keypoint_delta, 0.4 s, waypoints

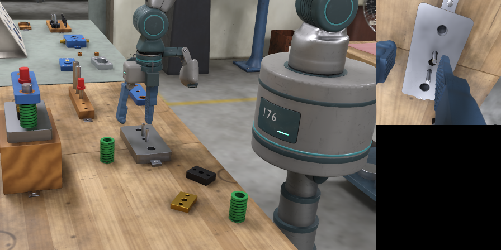R -74 486 1210, 0 100 0, 94 0 35, 57. Base. Camera 561, 3 38 92, 100 -7 0

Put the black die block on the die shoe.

R548471452507501490495500515 B500500500
